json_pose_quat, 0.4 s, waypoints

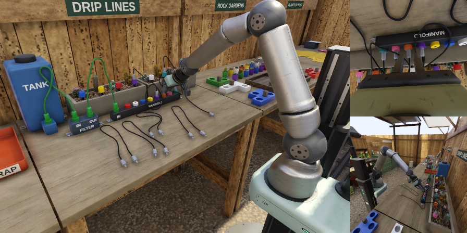R 47 -650 90, -4 -73 -68, 100 -5 0, 26. Camera 695 148 495, -58 -66 -48, -75 66 2
{"arm": {"position": [0.047, -0.650, 0.090], "rotation": [0.274, 0.667, 0.631, -0.287], "gripper": 0.026}}

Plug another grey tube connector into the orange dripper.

{"arm": {"position": [0.026, -0.585, 0.099], "rotation": [0.168, 0.711, 0.660, -0.175], "gripper": 0.029}}
